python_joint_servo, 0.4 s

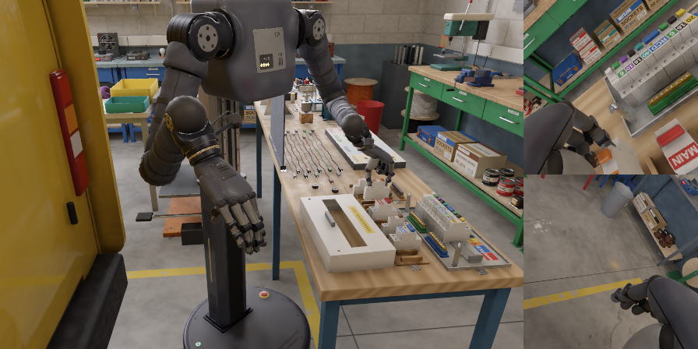R joints 0 25 32 120 38 -95 -12, 428 -436 283, 0 0 -100, 100 0 0, 96, tips 15 -12 123, 21 106 124, 4 106 125, -13 107 122, -28 104 102. L joints -2 39 -39 121 -9 -95 94, 368 266 113, -1 0 -100, -66 -75 1, 24, tips 15 -19 124, 15 -72 125, 7 -44 68, -10 -40 60, -21 -40 54. Torso joints 932. Base. Camera 870 -843 664, -62 67 -41, 73 68 0
right.servo_j([0.006, 0.443, 0.561, 2.095, 0.657, -1.654, -0.204])
right.gripper.move(0.096)
right.move_thumb(0.015, -0.012, 0.123)
right.move_index(0.021, 0.106, 0.124)
right.move_middle(0.004, 0.106, 0.125)
right.move_ring(-0.013, 0.107, 0.122)
right.move_little(-0.028, 0.104, 0.102)
left.servo_j([-0.043, 0.678, -0.681, 2.109, -0.159, -1.666, 1.638])
left.gripper.move(0.024)
left.move_thumb(0.015, -0.019, 0.124)
left.move_index(0.015, -0.072, 0.125)
left.move_middle(0.007, -0.044, 0.068)
left.move_ring(-0.010, -0.040, 0.060)
left.move_little(-0.021, -0.040, 0.054)
torso.move(0.932)
base.move(0.000, 0.000, 0.000)

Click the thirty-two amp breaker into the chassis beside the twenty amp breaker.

right.servo_j([0.005, 0.442, 0.561, 2.094, 0.657, -1.653, -0.204])
left.servo_j([0.178, 0.606, -0.651, 2.044, -0.054, -1.774, 1.506])
left.gripper.move(0.010)
left.move_thumb(0.016, -0.035, 0.121)
left.move_index(0.017, -0.056, 0.122)
left.move_middle(0.007, -0.044, 0.064)
left.move_ring(-0.010, -0.040, 0.058)
left.move_little(-0.021, -0.040, 0.052)
